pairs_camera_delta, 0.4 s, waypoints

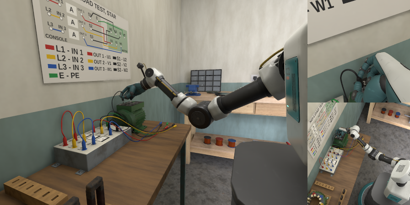R -176 -19 830, -65 71 -28, -53 -16 83, 0, tips 18 35 106, 20 56 107, 7 45 62, -10 43 56, -22 42 51. Base. Camera 306, -2 -99 -17

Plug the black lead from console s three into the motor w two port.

position x=+0 y=+9 z=+3 rotation rx=+0.1 ry=-0.4 rz=+2.0 grip=-1 thumb thumb_x=+1 thumb_y=+7 thumb_z=-3 index index_x=+1 index_y=-7 index_z=-4 middle middle_x=+0 middle_y=-1 middle_z=+1 ring ring_x=+0 ring_y=+0 ring_z=+0 little little_x=+1 little_y=+0 little_z=+0 | base forward=+0 left=+0 turn_left=+0.0
